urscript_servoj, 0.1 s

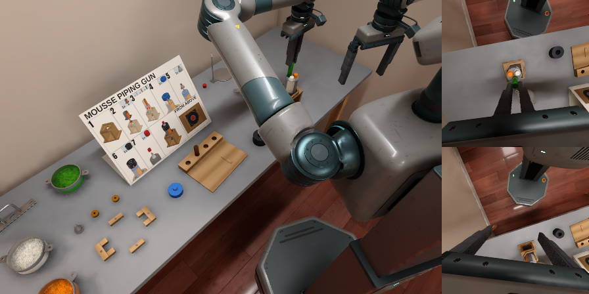R joints 107 31 -71 134 -60 99 -72, 361 -111 298, 0 0 -100, 0 100 0, 128. L joints 111 16 -101 94 110 -85 100, 588 15 229, 0 1 -100, -44 90 1, 17. Torso joints 692. Base. Camera -221 516 888, 59 -15 -79, -29 -96 -3
servoj([1.8689, 0.5370, -1.2319, 2.3432, -1.0401, 1.7258, -1.2490]) # right
rq_move(0) # right
servoj([1.9448, 0.2823, -1.7685, 1.6372, 1.9193, -1.4751, 1.7538]) # left
rq_move(221) # left
set_torso([0.692])
set_base([0.000, 0.000, 0.0000])

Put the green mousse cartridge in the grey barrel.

servoj([1.9148, 0.2782, -1.7862, 1.6488, 1.8920, -1.4533, 1.7657]) # left
rq_move(229) # left
